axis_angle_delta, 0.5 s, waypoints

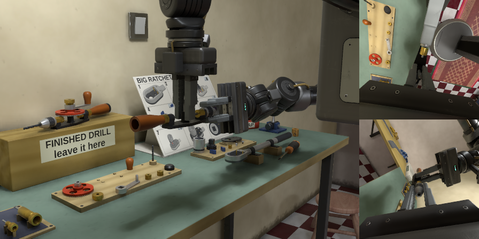R 423 21 892, -1 100 4, 14 -4 99, 21. L 421 94 901, -1 0 -100, -100 -2 1, 13. Camera -28 627 1033, 64 -74 -20, -76 -65 0

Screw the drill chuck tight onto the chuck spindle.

right position: -0.1 0.1 0.0; rotation: -0.02 1.00 0.04 12.7; gripper: 3.1
left position: 0.0 -0.1 0.1; rotation: -0.33 0.05 -0.94 0.2; gripper: 0.6
